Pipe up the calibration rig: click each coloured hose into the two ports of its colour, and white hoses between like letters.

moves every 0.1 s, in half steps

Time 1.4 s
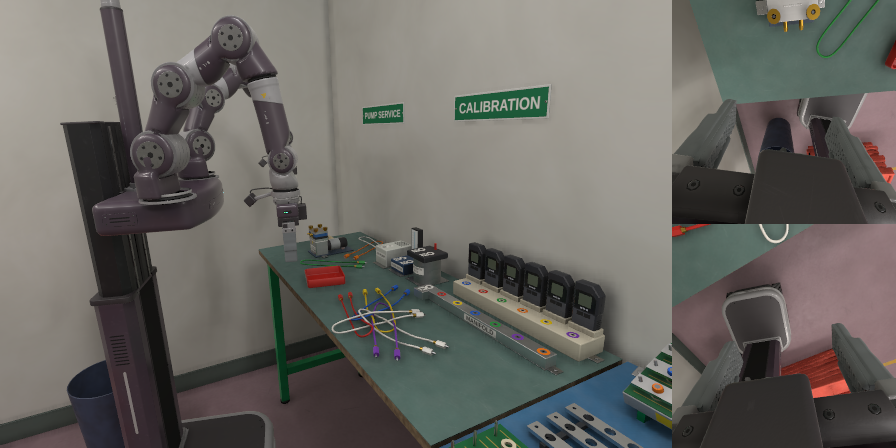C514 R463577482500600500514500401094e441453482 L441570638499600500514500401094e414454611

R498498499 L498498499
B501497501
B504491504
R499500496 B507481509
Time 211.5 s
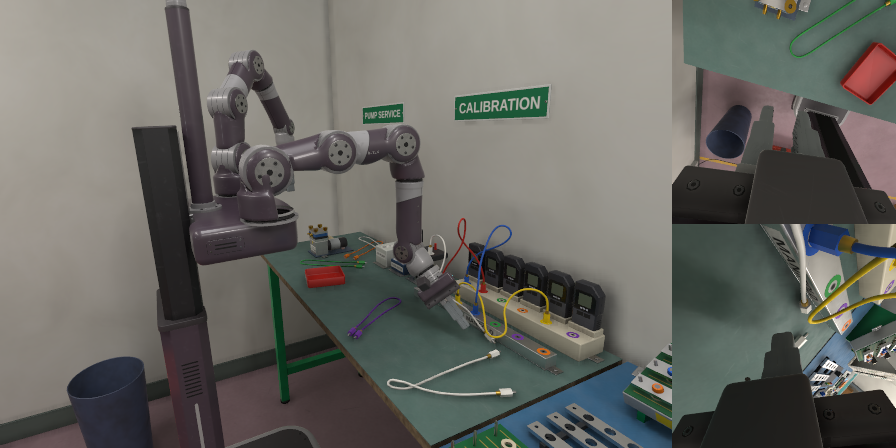C514 R568623466550574455584445503000e530513488 L446560620500600500551500414023e427453575

R466494520466484546500
R467498523468482546500
R467502523467482548500
R467510523468484546500
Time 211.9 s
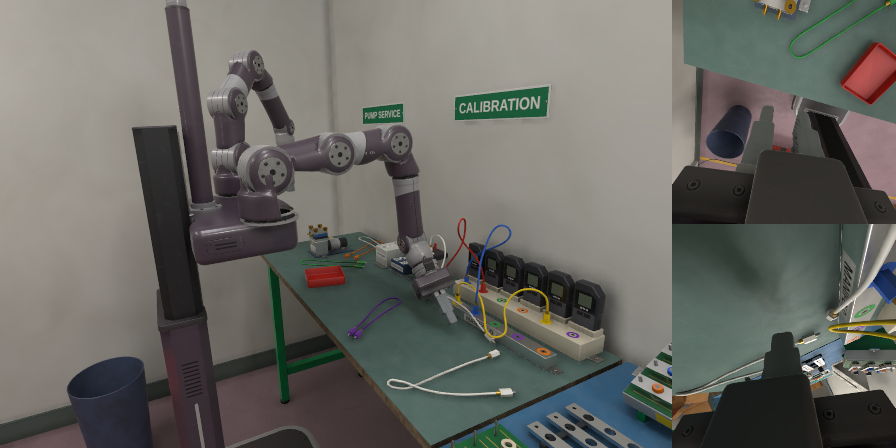C514 R561623471531575441595480525000e527512496 L446560620500600500551500414023e427453575

R470516522470484541500
R481520513481490527500
R490520505491494516500
R496512499496498507500
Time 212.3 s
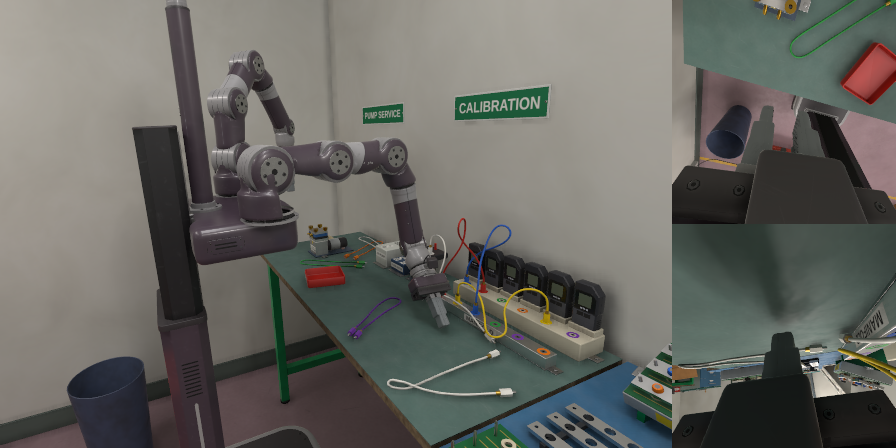C514 R558628474521572434595502532000e525520501 L446560620500600500551500414023e427453575

hold
hold
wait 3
R496500499
hold
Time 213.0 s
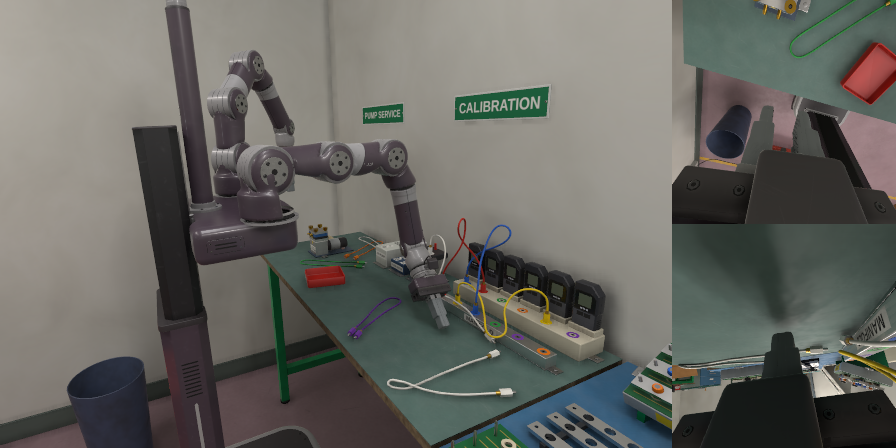C514 R558628473521571433595502532000e525521501 L446560620500600500551500414023e427453575

hold
hold
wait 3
Re491504495 Le502500501
hold
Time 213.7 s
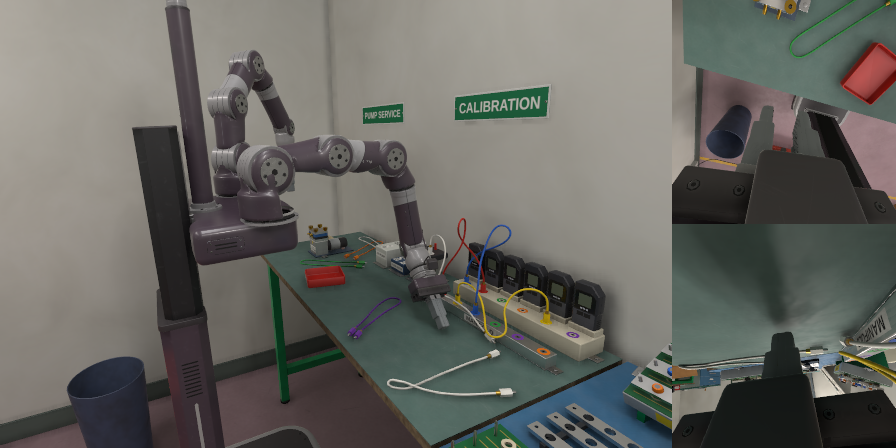C514 R558628474521571433595502532000e524522501 L446560620500600500551500414023e427453575

Re484504491
Re480510489 Le499502497
Re478510489 Le500498500
Re480510489
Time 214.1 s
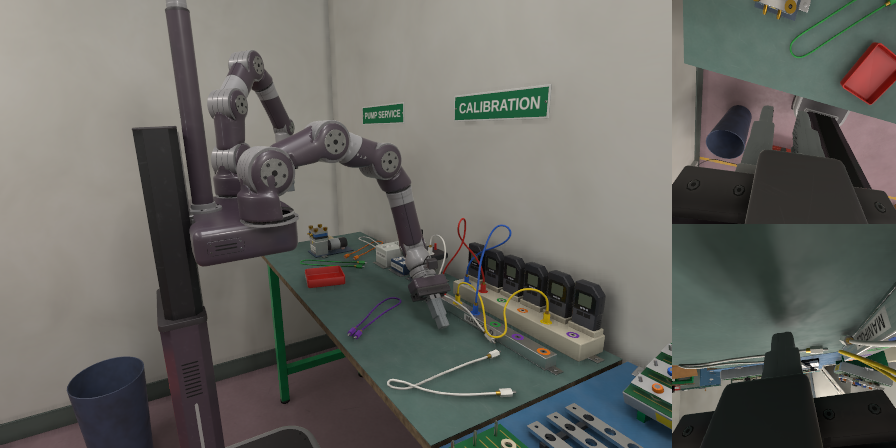C514 R558628473521571433595502532000e521523499 L446560620500600500551500414023e427453574

Re477514486 Le500500500
Re473516485 Le500498500
Re473516485 Le501496503
Re473520485 Le501496503
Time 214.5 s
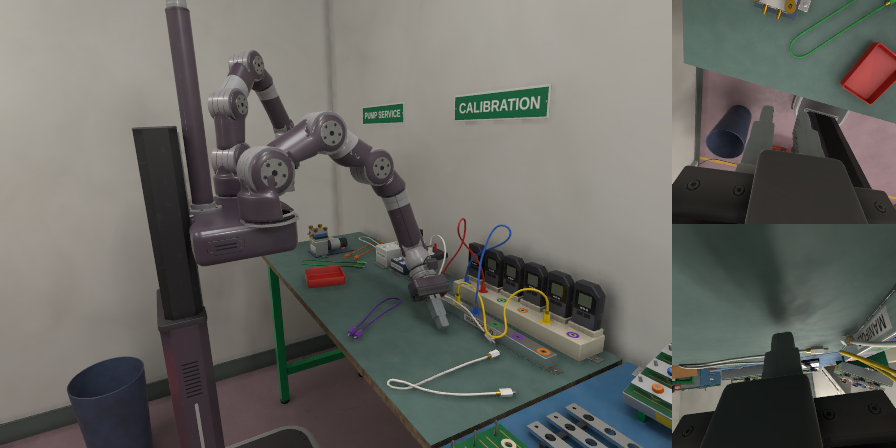C514 R558628473521571433595502532000e515526496 L446560620500600500551500414023e427453575

Re473518485
R499490502502500501520e480504489
R503468511506500502500e487476494
R505460518520500502500 Le502500501
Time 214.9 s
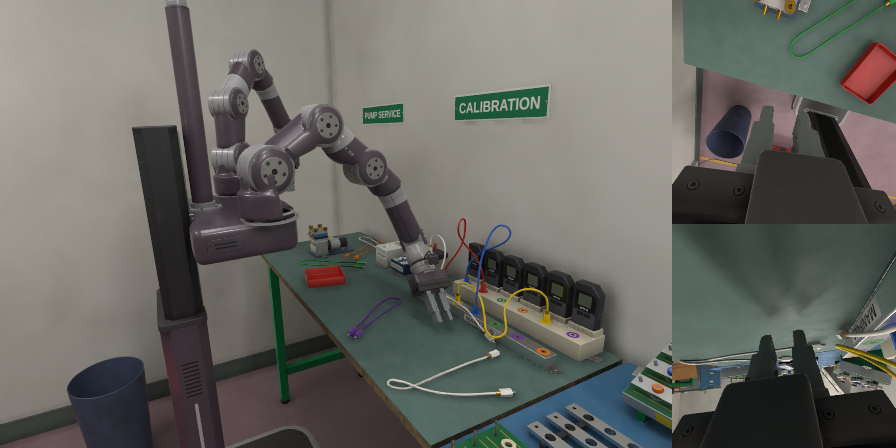C514 R558623475521574436595501532020e511526494 L446560620500600500551500414023e427452575

R501476521545500504500
R499492521562498503500
R503494522570494498500
R505496523568490491500
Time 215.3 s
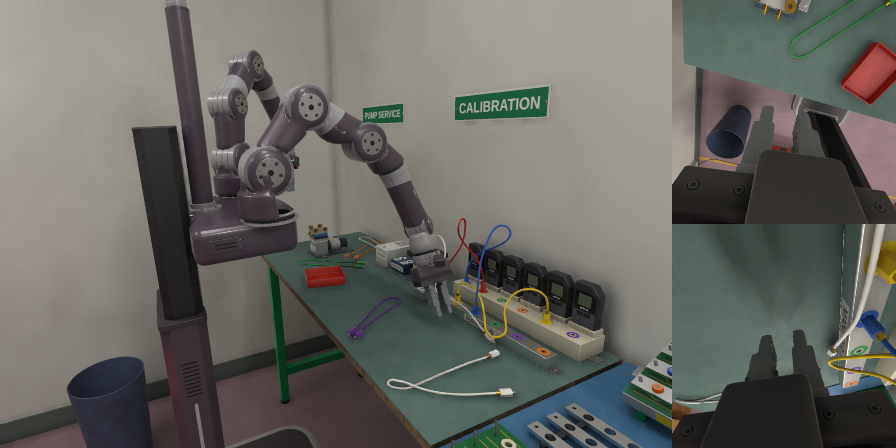C514 R559622480523594475593486533020e510511484 L446560620500600500551500414023e427453575

R507492523569488483500
R511488525565490475500
R517486525562494466500
R531482527552500458500e474526458 Le500498500
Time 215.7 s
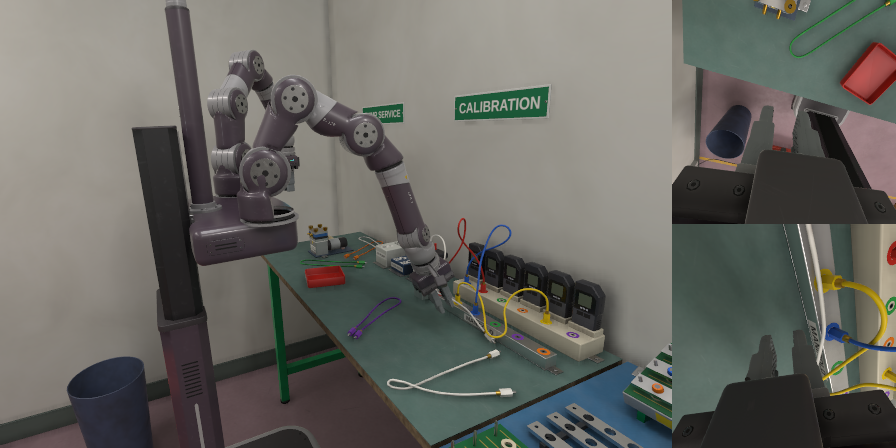C514 R562619486543588519585453525020e508506471 L446560620500600500551500414023e427453575

R552478528536510449500e473540485 Le500496500
R557476525511518447500e479538518 Le500496500
R535476522485522457500e483520547
R503480516473522472500e488502557
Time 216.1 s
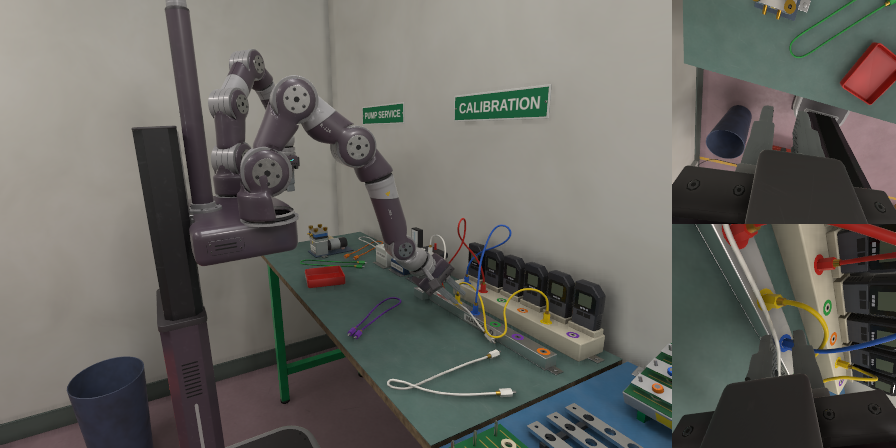C514 R572614491572568514567427515020e503512474 L446560620500600500551500414023e427452575

R471484505482512486500e493486540 Le498502499
R457490496493504496500e494482519 Le497506495
R470496494e494492506
R490498497e499498502
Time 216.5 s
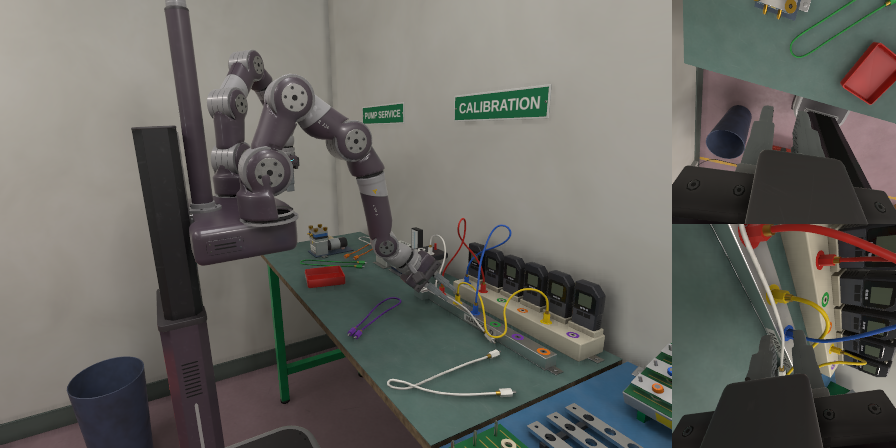C514 R566613491574566508565425517020e501509479 L446560620500600500551500414023e427453575

hold
hold
hold
R507504498506490513495e521490482 Le500502500
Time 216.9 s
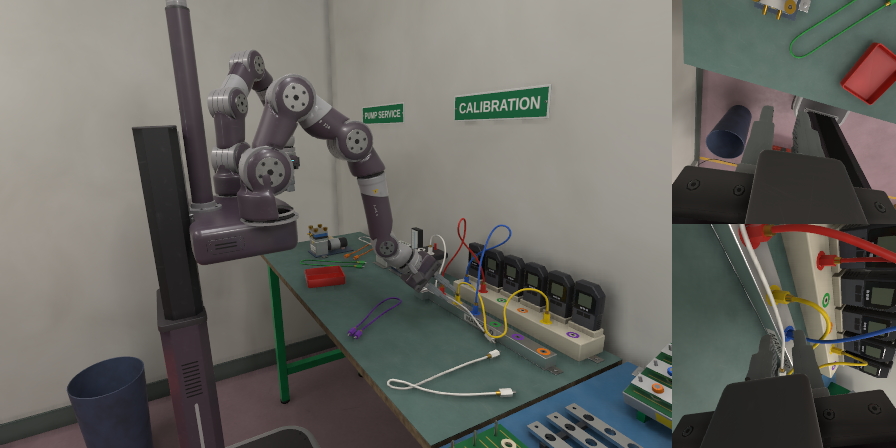C514 R566613492573567509565426517020e501509479 L446560620500600500551500414023e427453575

R516508497515478526500
R519510494517472531500
R518510491515472532500
R516510490513474532500
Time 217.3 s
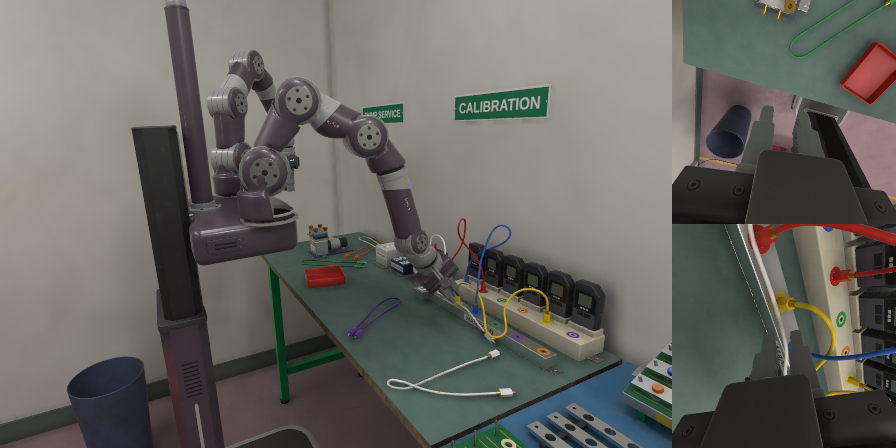C514 R570616491553579530576440524015e510507471 L446560620500600500551500414023e427453575

R516512490513476530500
R513520500508484520500
R512526508
R511524512
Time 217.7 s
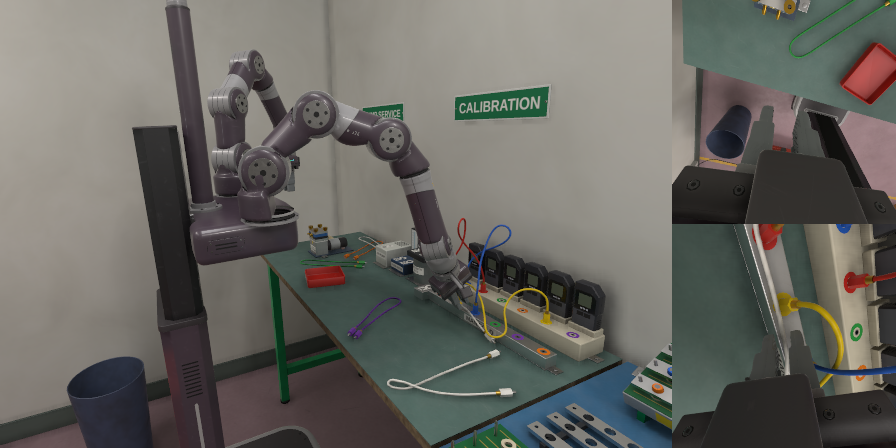C514 R574621491540583538581448528015e521509467 L446560620500600500551500414023e427453575

R507518511
R504508506
R501504503
hold
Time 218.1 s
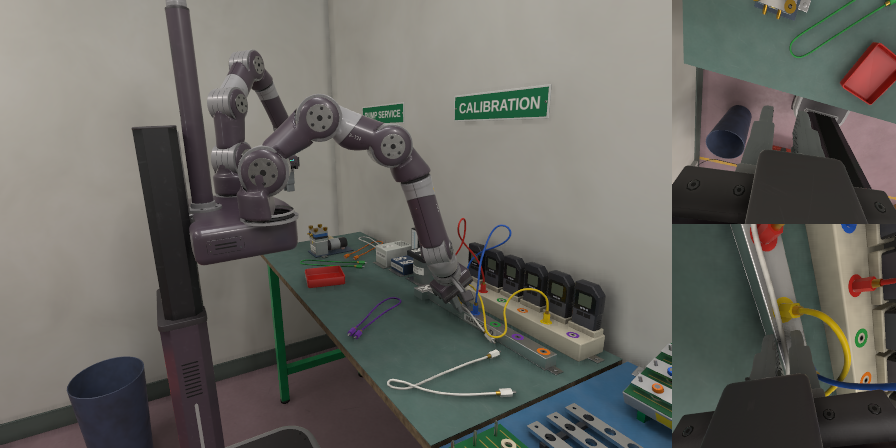C514 R575623492541583538581448528015e522512468 L446560620500600500551500414023e427453575

hold
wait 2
R498498499500500500485
hold
hold
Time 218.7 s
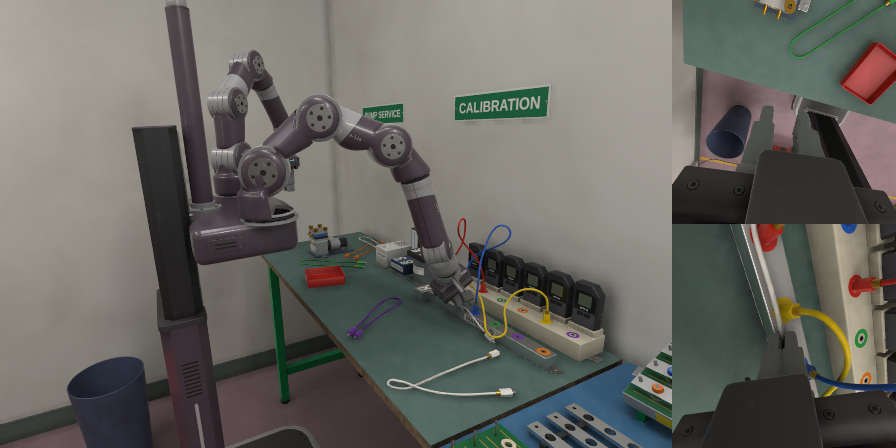C514 R575623492541583538580448528004e522512468 L446560620500600500551500414023e427453575

hold
R498496499
R489490496
R477484493497498503500
R463482490488496511500
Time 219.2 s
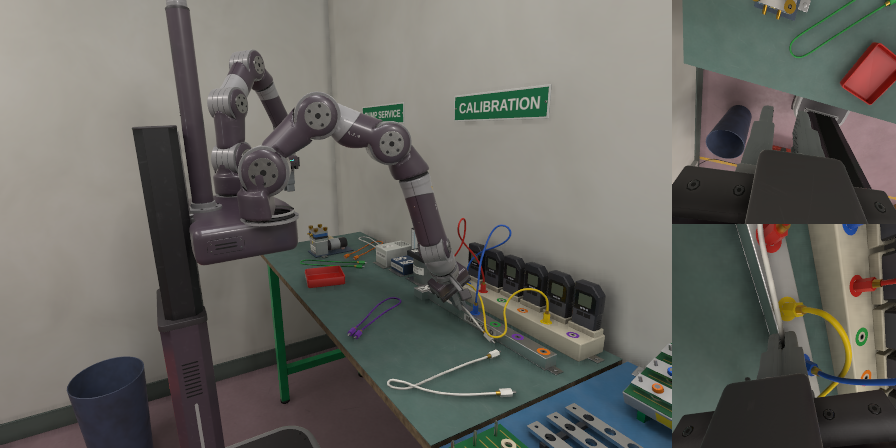C514 R573621492540584537581449529004e521510468 L446560620500600500551500414023e427453575

R449484490479492518500
R442488491473490525500
R442496496470490528500
R456502500475492524500
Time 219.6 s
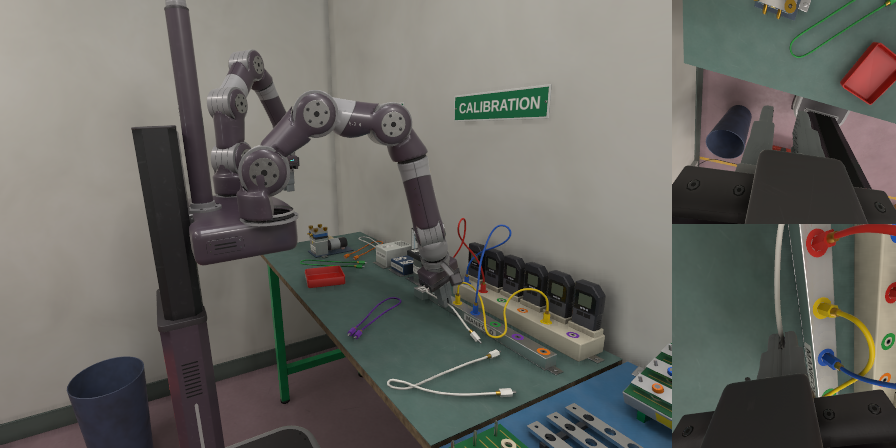C514 R562619490523594523585469542004e524500473 L446560620500600500551500414023e427453575

R468506502482492517500
R474506502486494512500
R476504503486496512500
R478506503488496511500
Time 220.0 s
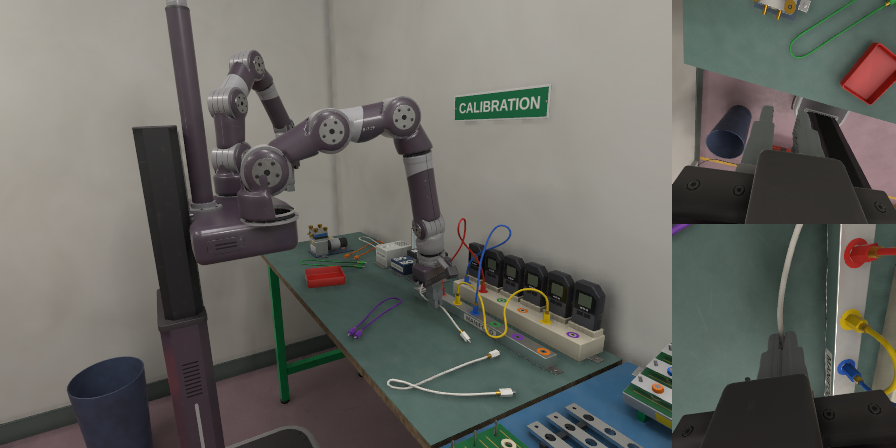C514 R556621491512599512586484548004e529497479 L446560620500600500551500414023e427453575

R485506501492496506500
R496500501495498503500
hold
hold
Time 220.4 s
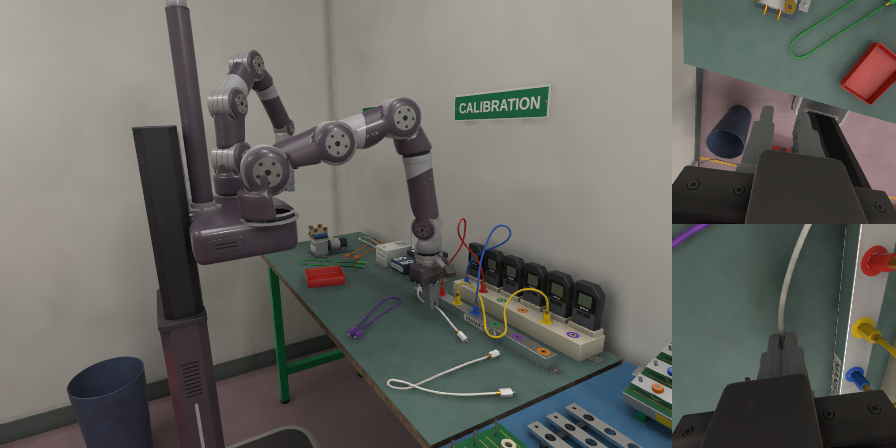C514 R554622491509599508585488551004e529498481 L446560620500600500551500414023e427453575

hold
hold
R498498499500500500519
hold
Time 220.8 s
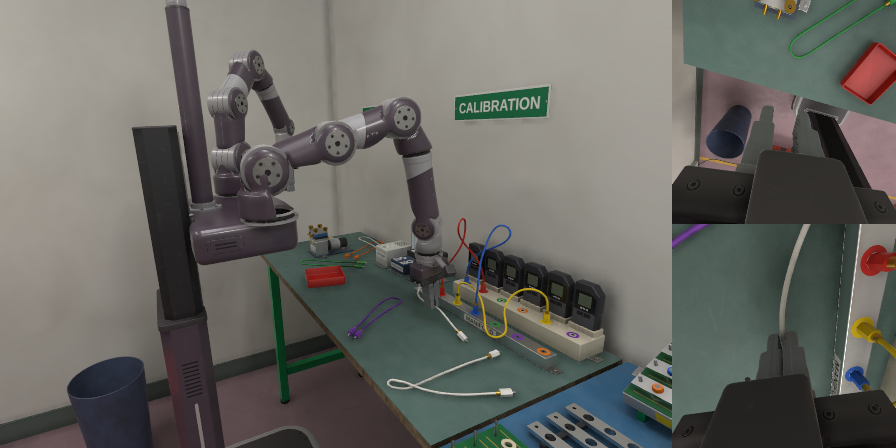C514 R554622491509599509585488550019e529498481 L446560620500600500551500414023e427453575

hold
hold
R499498497
R499478497
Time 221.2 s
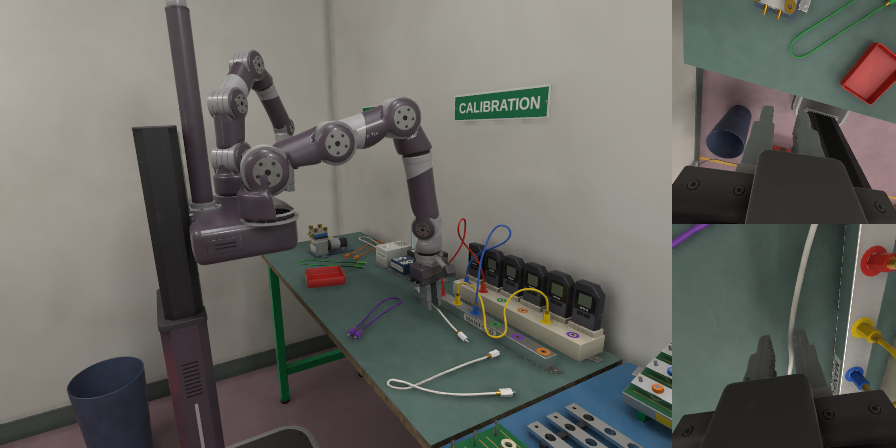C514 R554621491509599508585488551023e529498481 L446560620500600500551500414023e427453575

R499450497
R490436484492504487500
R480434466482510471500
R473448449470514463500
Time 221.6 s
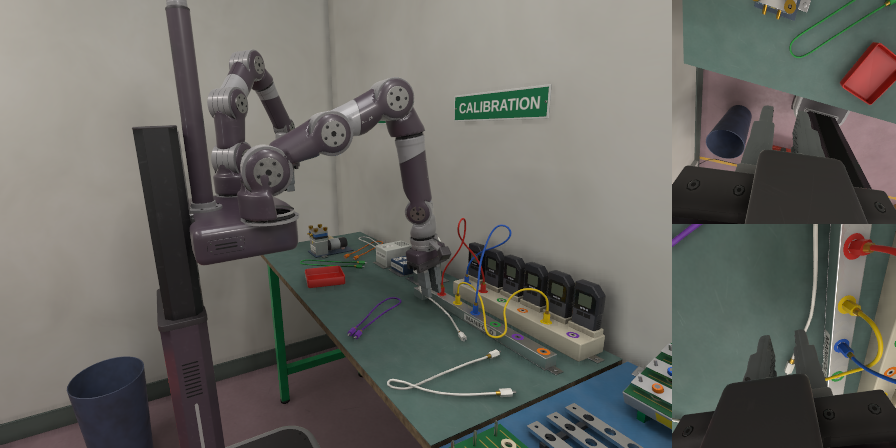C514 R553609488519598502586482548023e524486482 L446560620500600500551500414023e427453575

R473468434459516464500
R501490439451518476500
R533506456449520488500
R548522469448522500500
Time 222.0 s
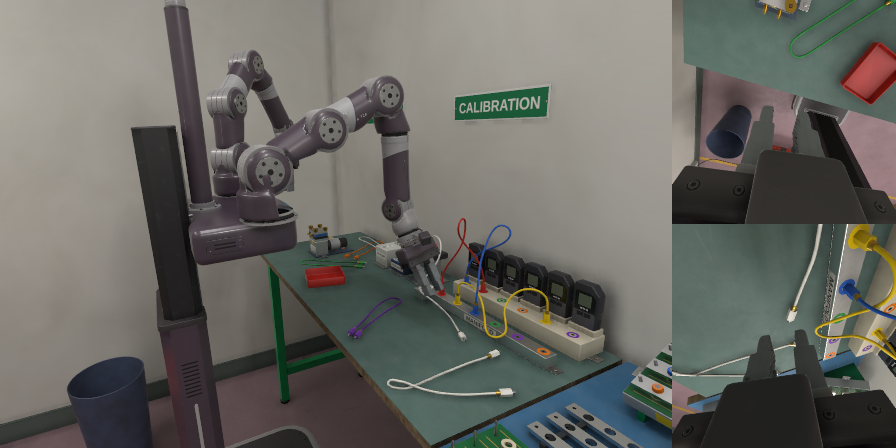C514 R554606477535588469588480543023e522487491 L446560620500600500551500414023e427453575

R549538474446524510500
R532548479457522515500
R514546482477512512500
R505534485492504506500
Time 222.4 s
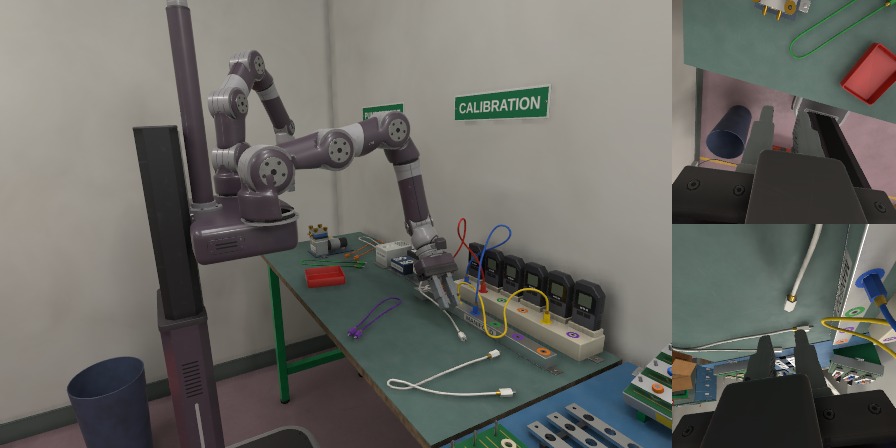C514 R562615473522577440594499534023e526506497 L446560620500600500551500414023e427453575

R501516492
hold
hold
hold
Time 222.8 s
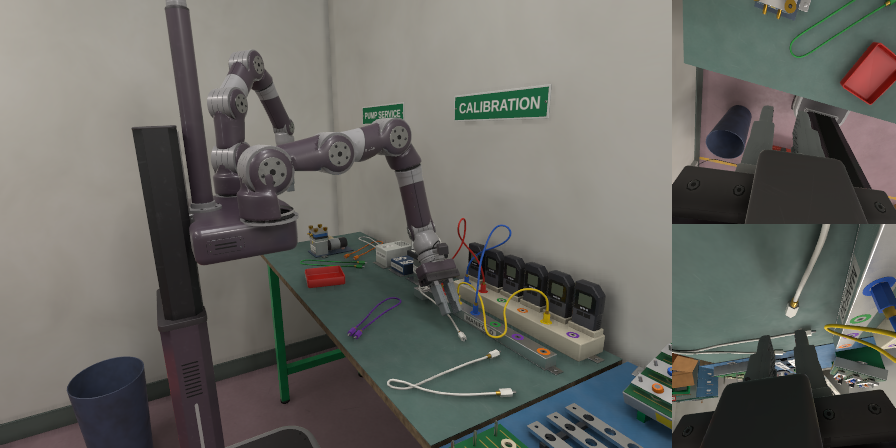C514 R562617472521577439594500533023e526509496 L446560620500600500551500414023e427453575

hold
R499476497
R499448497
R498422499
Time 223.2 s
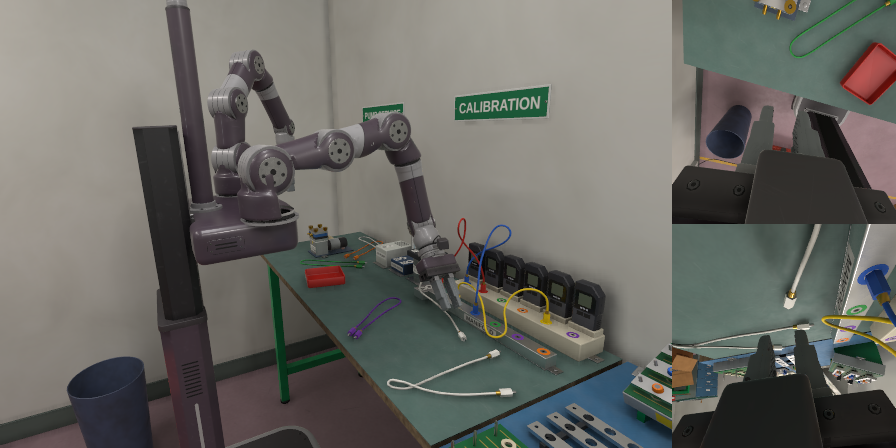C514 R562612472521577440594500533023e526504496 L446560620500600500551500414023e427453575

R498404499
R499398497
R499396497
R499394497
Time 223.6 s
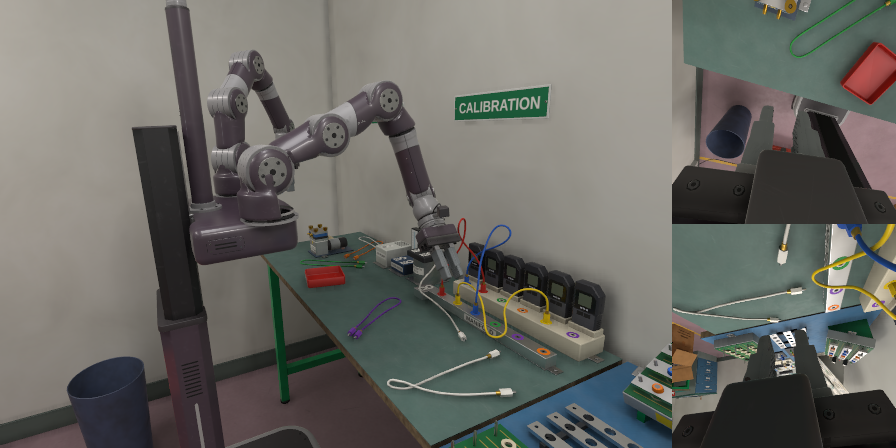C514 R562591472522577440594500534023e520485493 L446560620500600500551500414023e427453575

R499400497
R499420497
R499444497
R499470497
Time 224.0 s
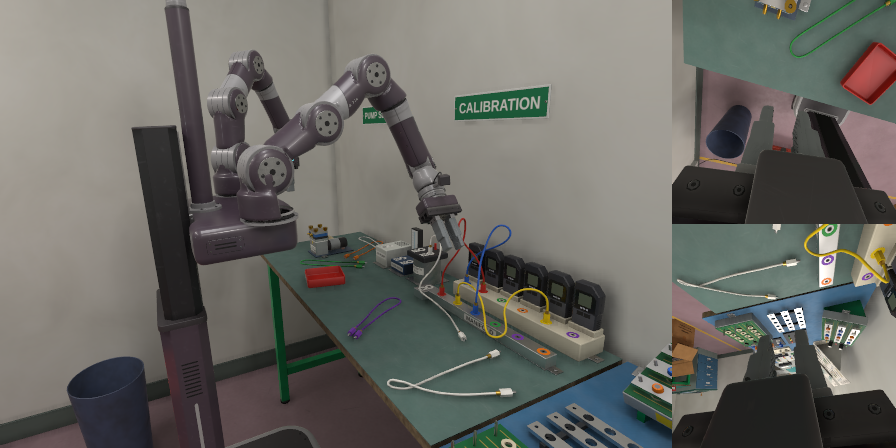C514 R562574472522577440594500534023e513473490 L446560620500600500551500414023e427453575

hold
hold
hold
hold
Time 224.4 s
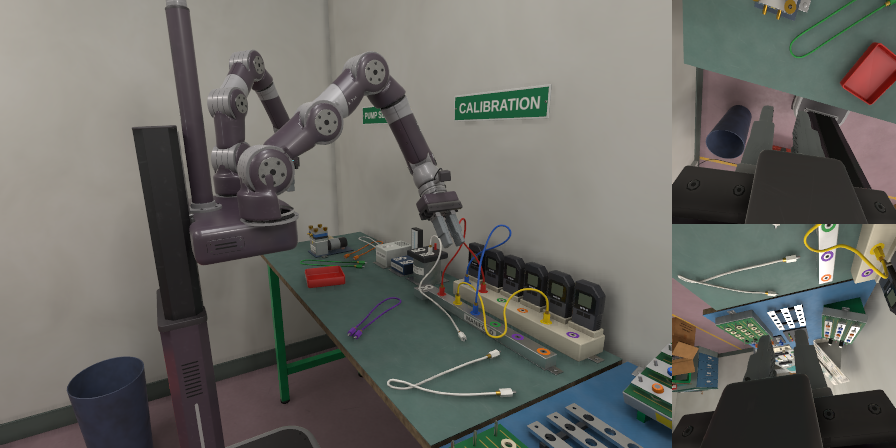C514 R562572472521577439594500533023e512473490 L446560620500600500551500414023e427453575

R496500501501504498500
R491506503506510496500
R483512507513520494500
R477518513518532491500
